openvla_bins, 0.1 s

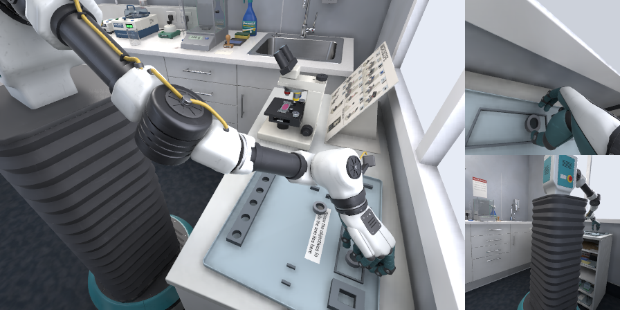R 284 219 530, 3 76 65, 63 49 -60, 48, tips 15 15 124, 24 79 125, 6 78 125, -10 40 66, -22 39 60. Base. Camera 1382, -3 -76 -65

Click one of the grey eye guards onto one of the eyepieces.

128 132 132 128 128 128 128 128 128 128 128 128 128 128 128 128 128 128 128 128 128 128 128 128 128
